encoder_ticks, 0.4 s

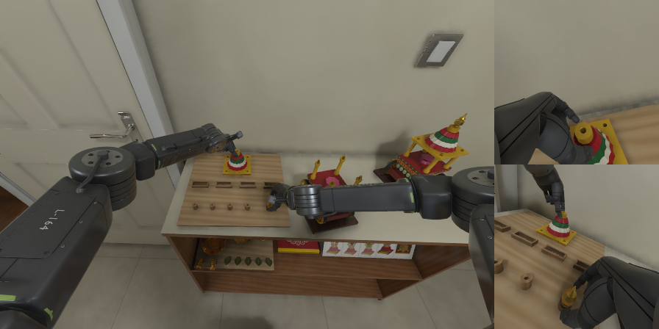R joints 80 41 -114 109 -154 47 -69, 514 -82 46, 1 34 -94, 100 -5 -1, 22, tips 13 16 104, 13 63 106, 5 37 62, -9 34 55, -18 33 50. L joints 80 13 -103 50 64 -33 79, 724 47 87, 10 -42 -90, -97 -24 0, 25, tips 13 -13 105, 13 -66 106, 5 -36 62, -8 -34 55, -18 -33 50. Torso joints 756. Base. Head 0 45. Camera 136 -1 609, 70 0 -71, 0 -100 0
2960,2511,755,3290,295,2583,1260,22,13,16,104,13,63,106,5,37,62,-9,34,55,-18,33,50,2955,2202,871,2620,2775,1674,2949,25,13,-13,105,13,-66,106,5,-36,62,-8,-34,55,-18,-33,50,756,0,0,2048,2049,2561

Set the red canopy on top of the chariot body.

2954,2504,757,3285,289,2585,1265,22,12,16,105,13,63,106,5,37,62,-9,33,55,-18,33,49,2949,2191,873,2604,2780,1678,2942,25,13,-13,105,13,-66,106,5,-36,63,-8,-34,56,-18,-33,50,756,0,0,2048,2049,2561
